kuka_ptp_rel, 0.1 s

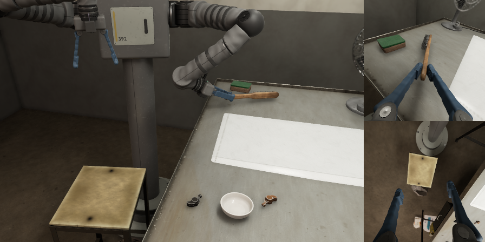R joints 107 37 -85 119 -110 119 -148, 399 -115 1111, 0 0 -100, -20 98 0, 124. L joints 97 37 -144 134 -151 140 150, 245 418 894, -22 87 -45, 97 24 0, 12. Camera 1461 124 1442, -88 6 -48, 7 100 0

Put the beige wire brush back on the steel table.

L: PTP_REL {A1 -1.24, A2 -0.48, A3 -0.26, A4 -0.40, A5 -0.47, A6 -0.05, A7 0.72}
L: GRIP(0.2)
